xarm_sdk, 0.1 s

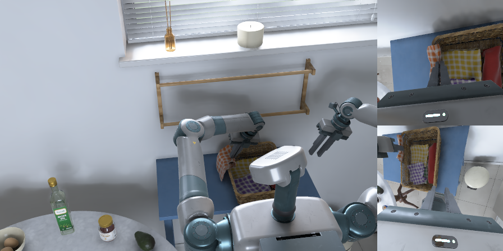R 558 -307 220, 14 37 -92, -1 -93 -37, 29. L 728 12 107, 30 28 -91, 10 -96 -26, 3. Base. Camera -752 311 1364, 81 -5 -58, -10 -99 -5
right.set_servo_cartesian([557.5, -306.6, 219.6, -157.9, -7.6, -3.4])
right.set_gripper_position(194)
left.set_servo_cartesian([728.2, 12.2, 107.3, -164.0, -18.3, 0.9])
left.set_gripper_position(22)
base.move(0.0, 0.0, 0.0)

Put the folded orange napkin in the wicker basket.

right.set_servo_cartesian([557.5, -306.5, 219.6, -157.8, -7.6, -3.4])
left.set_servo_cartesian([727.7, -12.9, 95.5, -161.9, -17.9, 0.2])
left.set_gripper_position(6)
